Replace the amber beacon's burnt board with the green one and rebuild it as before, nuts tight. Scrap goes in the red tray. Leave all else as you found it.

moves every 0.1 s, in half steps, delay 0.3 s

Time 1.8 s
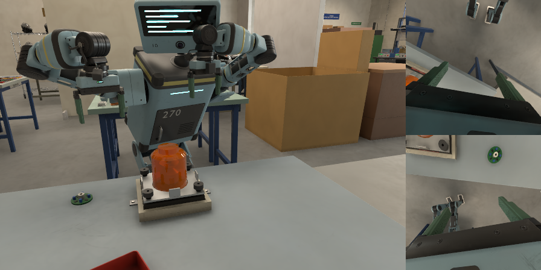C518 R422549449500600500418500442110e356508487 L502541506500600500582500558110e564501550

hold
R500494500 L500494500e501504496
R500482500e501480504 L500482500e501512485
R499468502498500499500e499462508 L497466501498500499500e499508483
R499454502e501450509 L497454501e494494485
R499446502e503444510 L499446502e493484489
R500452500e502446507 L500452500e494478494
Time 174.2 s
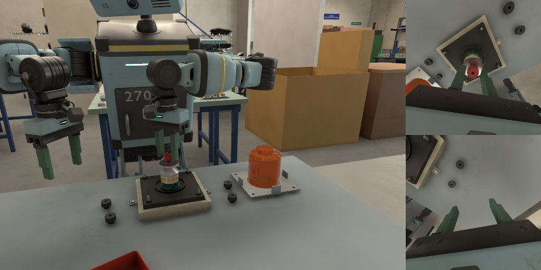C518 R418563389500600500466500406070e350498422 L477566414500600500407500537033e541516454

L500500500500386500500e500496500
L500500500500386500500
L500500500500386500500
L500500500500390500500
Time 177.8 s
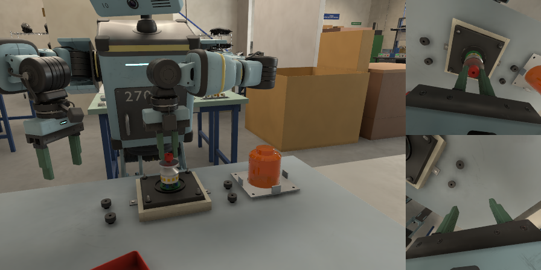C518 R418563389500600500466500406070e350498422 L477566413501600500597499525024e542515454

L499500502500574500500
L500500500500540500500
hold
hold
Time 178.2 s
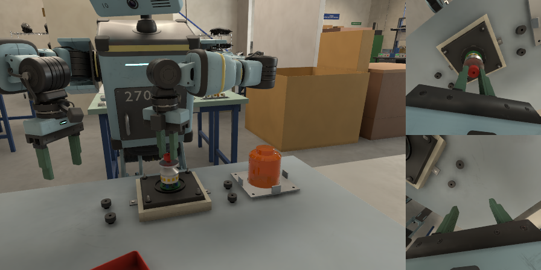C518 R418563389500600500466500406070e350498423 L477566413500600500586500449024e542515454

L500500500500500500510
L500500500500500500509
hold
hold
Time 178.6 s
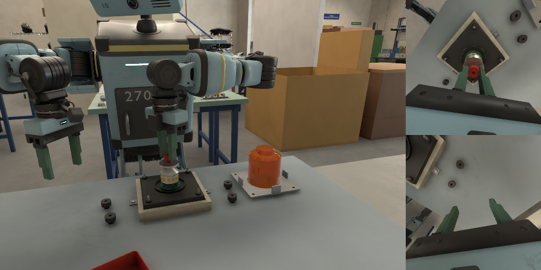C518 R418563389500600500466500406070e350498423 L477566413500600500575500434024e542515454

L500500500500498500500
L500500500500476500500
L500500500500446500500
L500500500500418500500e501494498
L500500500500398500500
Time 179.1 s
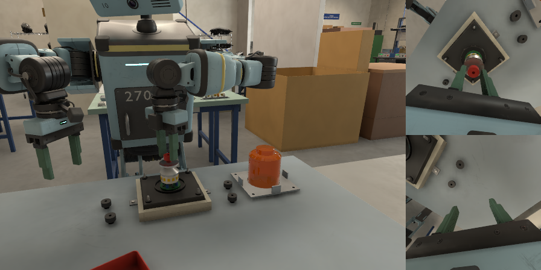C518 R418563389500600500466500406070e350498423 L477566414500600500576500435033e542515454

L500500500500388500500
L500498500500386500500
L500500500500386500500
L500500500500386500500
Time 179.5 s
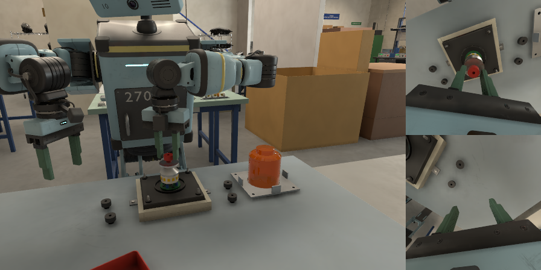C518 R418564389499600500466500406070e350498422 L477566414500600500599500485033e542514454

L500500500500386500500
L500500500500386500500
L500500500500386500500
L499500502500386500500
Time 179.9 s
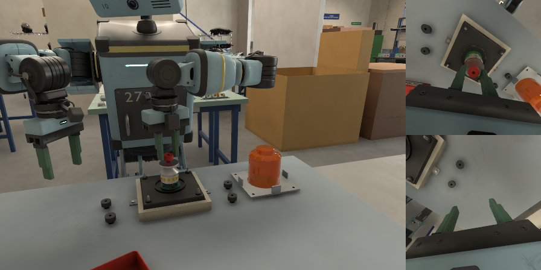C518 R418563389500600500466500406070e350498422 L477566413501600500576499565033e542515454

L499500502500384500500
L500500500500386500500
L501500498500386500500
L501500498500386500500e500496500
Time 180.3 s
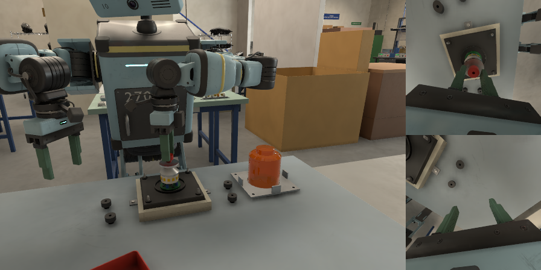C518 R418563389500600500466500406070e350498422 L477566413501600500512499599033e541516454

L500500500500386500500
L500500500500386500500
L499500502500386500500
L500500500500386500500
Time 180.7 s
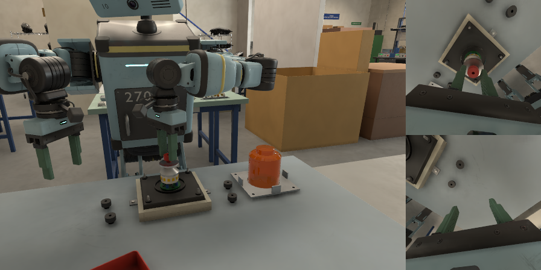C518 R418563389500600500466500406070e350498422 L477566413500600501426500567033e541516454

L500500500501384498500
L500500500501384498500
L500500500500386500500
L500500500500388500500
